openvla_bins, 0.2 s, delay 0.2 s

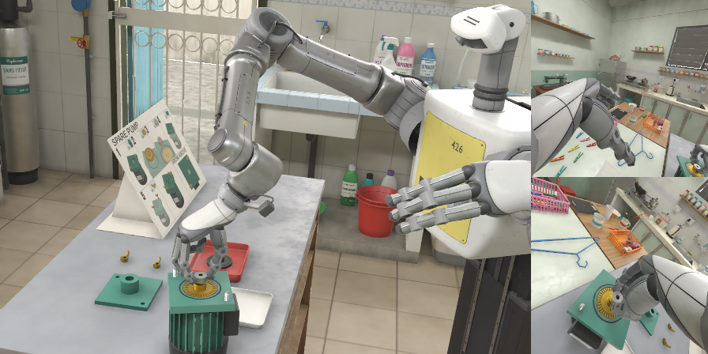R -125 185 1226, -5 93 37, -96 6 -28, 18, tips 16 32 134, 26 67 135, 7 66 135, -11 43 70. L 199 40 808, -71 39 59, 66 10 74, 104, tips 9 10 133, 25 -112 135, 7 -113 135, -11 -113 131. Base. Camera 818, 6 -92 -38

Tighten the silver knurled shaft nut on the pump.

127 127 128 122 207 161 6 128 128 128 128 128 128 127 127 128 128 128 126 128 128 128 128 128 128 255 128 128 128 128 128 128 128 128 128 128 128 128 128 128 128
